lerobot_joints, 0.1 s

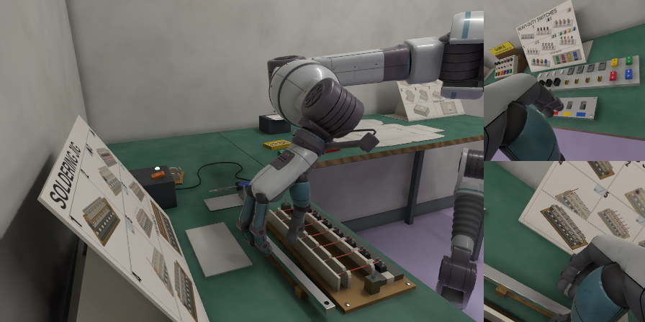R joints 110 68 -82 106 47 -79 80, 772 -445 854, 0 0 -100, 80 -60 0, 35, tips 22 30 153, 34 85 155, 9 85 155. L joints 122 30 -75 113 58 -98 77, 718 -22 1033, 0 0 -100, -100 0 0, 119, tips 22 14 152, 30 -130 154, 6 -130 154. Torso joints 340. Camera 1232 -228 1174, -80 -50 -32, -52 85 -3
{"right_j1.pos": 110.0, "right_j2.pos": 67.6, "right_j3.pos": -82.0, "right_j4.pos": 106.5, "right_j5.pos": 47.3, "right_j6.pos": -79.1, "right_j7.pos": 79.8, "right_grip.pos": 29, "right_thumb_x.pos": 21.9, "right_thumb_y.pos": 30.3, "right_thumb_z.pos": 153.1, "right_index_x.pos": 33.6, "right_index_y.pos": 85.0, "right_index_z.pos": 154.8, "right_middle_x.pos": 8.9, "right_middle_y.pos": 85.4, "right_middle_z.pos": 154.5, "left_j1.pos": 122.2, "left_j2.pos": 29.9, "left_j3.pos": -74.6, "left_j4.pos": 113.2, "left_j5.pos": 58.0, "left_j6.pos": -97.5, "left_j7.pos": 76.6, "left_grip.pos": 100, "left_thumb_x.pos": 21.5, "left_thumb_y.pos": 13.5, "left_thumb_z.pos": 151.9, "left_index_x.pos": 29.9, "left_index_y.pos": -129.7, "left_index_z.pos": 153.6, "left_middle_x.pos": 5.8, "left_middle_y.pos": -130.2, "left_middle_z.pos": 154.5, "t1.pos": 340.3}

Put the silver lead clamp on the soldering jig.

{"right_j1.pos": 108.5, "right_j2.pos": 67.4, "right_j3.pos": -82.2, "right_j4.pos": 106.2, "right_j5.pos": 46.2, "right_j6.pos": -77.9, "right_j7.pos": 80.6, "right_grip.pos": 28, "right_thumb_x.pos": 21.8, "right_thumb_y.pos": 30.8, "right_thumb_z.pos": 153.0, "right_index_x.pos": 33.6, "right_index_y.pos": 85.1, "right_index_z.pos": 154.8, "right_middle_x.pos": 9.0, "right_middle_y.pos": 86.0, "right_middle_z.pos": 154.6, "left_j1.pos": 122.2, "left_j2.pos": 29.9, "left_j3.pos": -74.6, "left_j4.pos": 113.2, "left_j5.pos": 58.0, "left_j6.pos": -97.5, "left_j7.pos": 76.6, "left_grip.pos": 100, "left_thumb_x.pos": 21.5, "left_thumb_y.pos": 13.5, "left_thumb_z.pos": 151.9, "left_index_x.pos": 29.9, "left_index_y.pos": -129.7, "left_index_z.pos": 153.6, "left_middle_x.pos": 5.8, "left_middle_y.pos": -130.2, "left_middle_z.pos": 154.5, "t1.pos": 340.4}
